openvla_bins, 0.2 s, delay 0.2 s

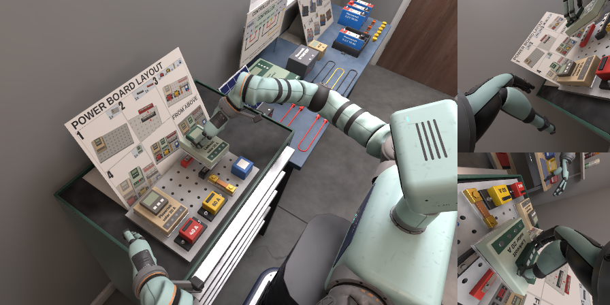R -73 -40 906, -45 33 83, -57 61 -55, 47, tips 13 8 105, 18 68 105, 4 68 106. L -201 224 686, -39 31 87, 42 90 -13, 77, tips 13 6 105, 18 -84 106, 3 -84 106. Base. Camera 830, 10 -62 -78

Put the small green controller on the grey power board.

112 156 120 129 127 126 101 128 128 128 128 128 128 128 128 128 128 128 128 128 128 128 244 128 128 128 128 128 128 128 128 128 128 128 128
